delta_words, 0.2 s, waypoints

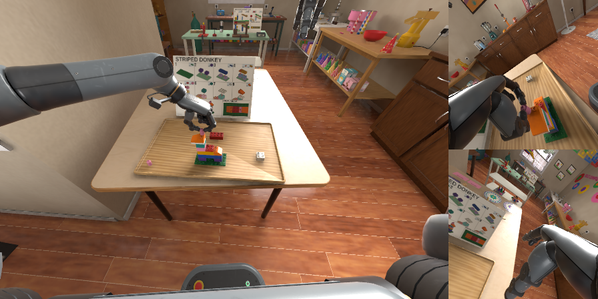R 214 72 525, 0 100 0, 26 0 97, 96, tips 17 -13 122, 29 106 123, 6 107 125, -18 107 121. L -77 345 417, 3 100 -3, -99 3 -11, 3, tips 16 -32 107, 25 -57 109, 6 -45 63, -13 -42 57. Base. Camera 1224, 0 73 68, 100 0 0

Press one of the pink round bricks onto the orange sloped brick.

R down 1 tipaway 0t500500500 L down 4 tipaway 0 close 3t502494498i500506497m500501501r500500500 B501500500
